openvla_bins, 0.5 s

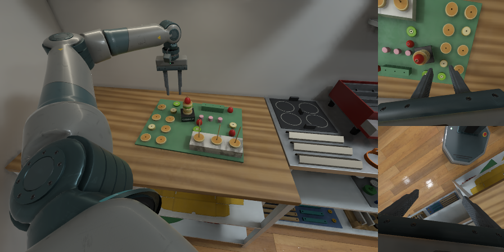R 464 231 251, 0 72 70, -68 -51 53, 128. L -73 -166 795, 0 72 69, -100 5 -5, 46. Base. Head 47 44. Camera 579, 0 -72 -70

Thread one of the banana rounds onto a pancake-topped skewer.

128 128 128 128 128 128 255 123 160 166 128 121 121 92 128 128 128 128 128
